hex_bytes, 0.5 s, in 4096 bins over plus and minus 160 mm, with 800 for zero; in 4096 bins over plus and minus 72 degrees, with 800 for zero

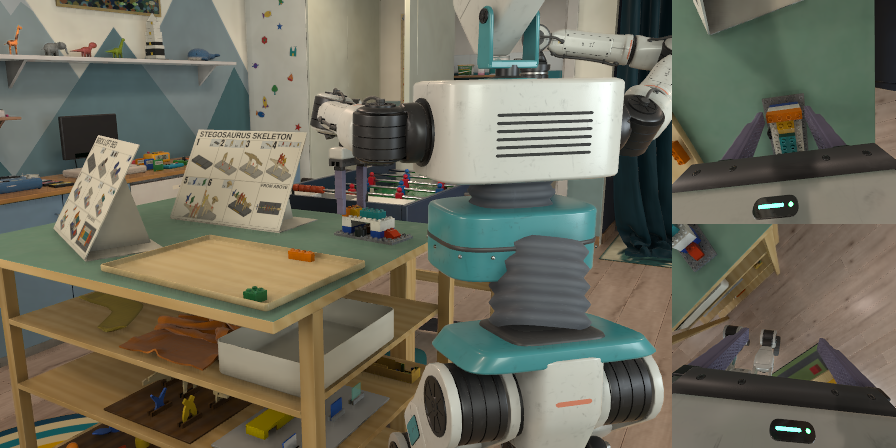R 455 161 1480, 0 100 0, 98 0 19, 128. L 36 322 1668, 0 100 0, 64 0 77, 74. Base. Camera 394, 0 22 98, 100 2 0

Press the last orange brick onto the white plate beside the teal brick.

80080080080080080000075F5D064B8058009315F8800800800
